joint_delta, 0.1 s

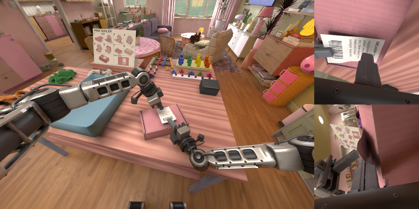R joints 48 43 -105 116 -53 -62 20, 431 -63 888, 90 41 -14, -12 -5 -99, 0. L joints 72 20 -81 80 82 -67 -21, 504 -20 914, 8 -41 -91, 98 20 -1, 0. Torso joints 441. Base. Head 0 45. Camera 121 0 1317, 71 0 -71, 0 -100 0

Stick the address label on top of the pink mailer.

R494498499493493500505500 L479456489450468529520501 B500500500 E500500
